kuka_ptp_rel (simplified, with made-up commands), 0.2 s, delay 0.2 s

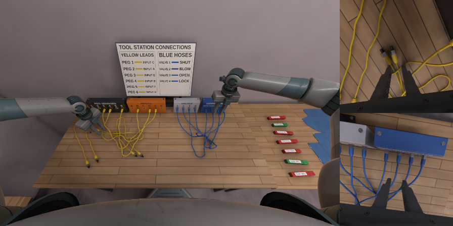R joints 80 50 -95 104 80 -79 55, 584 -299 117, 0 0 -100, 0 -100 0, 30. L joints 88 64 -124 102 81 -55 110, 510 450 17, -1 -1 -100, 93 -36 0, 30. Torso joints 833. Base. Head 0 52. Camera 129 -2 701, 61 0 -79, 0 -100 0

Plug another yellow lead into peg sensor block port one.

L: PTP_REL {A1 -0.07, A2 0.20, A3 0.06, A4 0.12, A5 -0.30, A6 0.20, A7 0.03}
L: GRIP(30.3)
